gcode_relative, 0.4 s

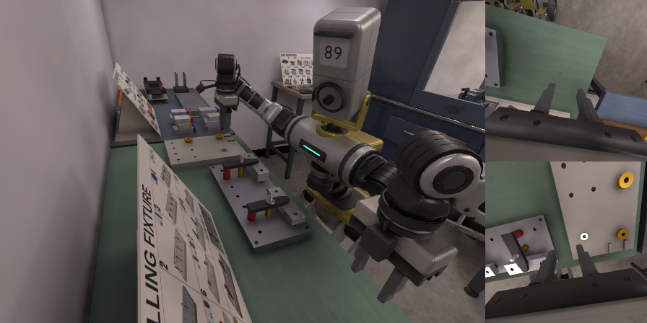R 297 -256 129, 0 1 -100, -9 -100 -1, 39. L 329 376 118, 0 0 -100, 8 100 0, 42. Base. Camera 632 474 449, -43 -75 -50, -88 47 6

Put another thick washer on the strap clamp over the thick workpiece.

T1 G91 G1 X-22.3 Y-43.2 Z-49.4
